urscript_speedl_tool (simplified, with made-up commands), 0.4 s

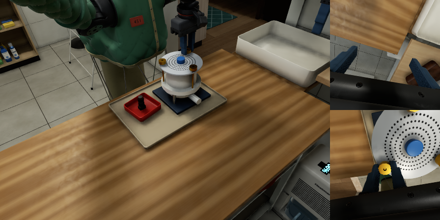R 58 439 773, 0 100 1, -77 1 -64, 23. L 408 284 613, 0 100 0, 75 0 67, 110. Camera 604, -3 69 73, 100 5 0

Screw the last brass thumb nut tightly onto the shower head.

right: speedl(in_tool([0.002, -0.001, -0.001, 0.01, 0.01, 2.10]), a=5)
right: rq_move(225)
left: speedl(in_tool([0.000, 0.001, 0.000, 0.00, 0.00, 0.00]), a=5)
left: rq_move(0)
